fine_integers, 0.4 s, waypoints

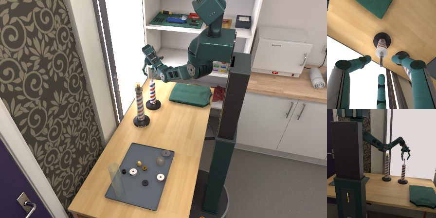R 503 -420 323, 1 -1 -100, -8 100 -1, 57, tips 0 -37 153, 32 18 153, -32 18 152. Base. Camera -56 1059 1271, 23 -73 -64, -96 -29 -1
50341,-41986,32251,-1249,31270,-172,5665,0,-3681,15277,3159,1824,15282,-3170,1830,15245,0,0,0

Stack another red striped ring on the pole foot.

57996,-32098,38565,-4378,30873,-365,5629,0,-3678,15282,3144,1815,15288,-3201,1802,15238,8,0,-6
